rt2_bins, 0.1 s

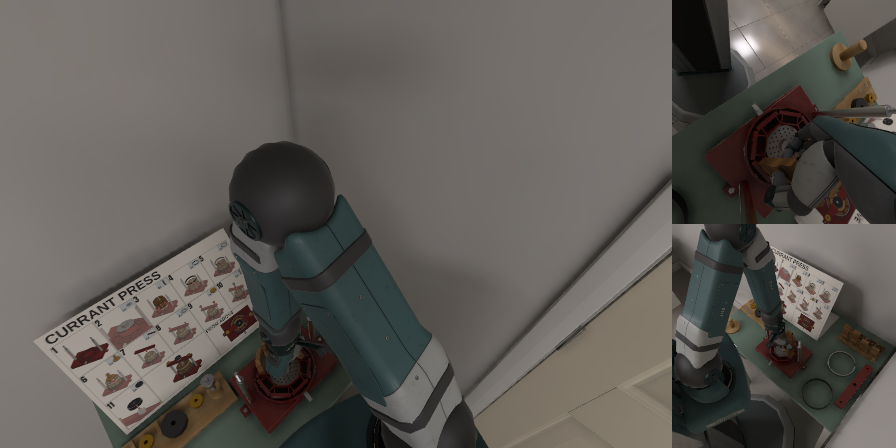R 347 113 87, 43 -46 -78, -32 73 -60, 9, tips 18 27 107, 19 56 107, 6 44 67. Base. Camera 14 142 875, 64 -26 -72, -38 -93 0

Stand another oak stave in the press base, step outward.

0 130 126 125 122 138 125 240 128 128 128 128 128 128 128 128 128 128 128 128
